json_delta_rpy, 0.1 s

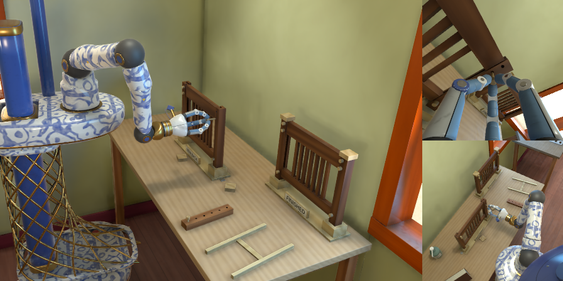R 512 -191 952, 99 12 5, 8 -86 50, 7, tips 0 -11 146, 11 6 146, -9 5 147. Base. Camera 6 -1686 1635, 30 85 -44, 95 -32 4

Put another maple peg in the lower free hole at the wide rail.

{"arm": {"position": {"x": 3.0, "y": 0.4, "z": 0.7}, "grip": 0.00}}
